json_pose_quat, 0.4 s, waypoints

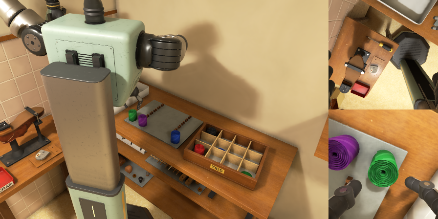R 436 30 108, 0 -2 -100, -6 100 -2, 56, tips 0 -38 145, 23 103 129, 0 36 147, -23 103 129. L 372 373 507, 0 0 -100, 0 -100 0, 126, tips 0 76 145, 23 -74 147, 0 -74 147, -23 -74 147. Base. Camera -703 -396 951, 80 16 -58, 22 -97 4
{"right": {"position": [0.436, 0.030, 0.108], "rotation": [0.001, -0.028, 1.000, -0.008], "gripper": 0.056, "thumb": [0.000, -0.038, 0.145], "index": [0.023, 0.103, 0.129], "middle": [0.000, 0.036, 0.147], "ring": [-0.023, 0.103, 0.129]}, "left": {"position": [0.372, 0.373, 0.507], "rotation": [0.001, 1.000, 0.000, -0.001], "gripper": 0.126, "thumb": [0.000, 0.076, 0.145], "index": [0.023, -0.074, 0.147], "middle": [0.000, -0.074, 0.147], "ring": [-0.023, -0.074, 0.147]}, "base": [0.000, 0.000, 0.000]}

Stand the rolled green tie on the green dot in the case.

{"right": {"position": [0.437, 0.030, 0.073], "rotation": [0.002, -0.029, 1.000, -0.008], "gripper": 0.066, "thumb": [0.000, -0.043, 0.145], "middle": [0.000, 0.041, 0.147]}, "left": {"position": [0.372, 0.374, 0.506]}}
